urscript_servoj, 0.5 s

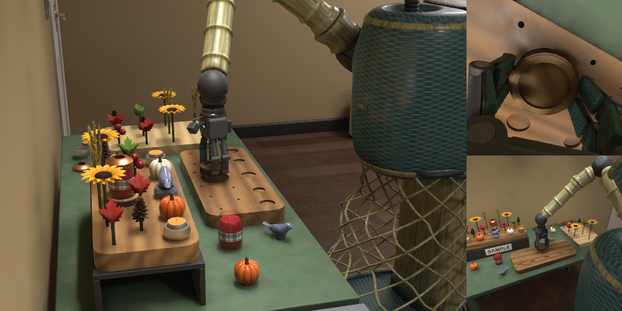R joints 132 13 35 111 -52 -45 60, 668 -30 82, 0 -1 -100, 0 -100 1, 78. Torso joints 555. Camera 1276 1543 746, -37 -86 -35, -92 39 0
servoj([2.3038, 0.2270, 0.6135, 1.9331, -0.9148, -0.7778, 1.0508])
rq_move(77)
set_torso([0.555])

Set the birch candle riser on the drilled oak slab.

servoj([2.2839, 0.2067, 0.5930, 1.9378, -0.9292, -0.7386, 1.0658])
rq_move(90)
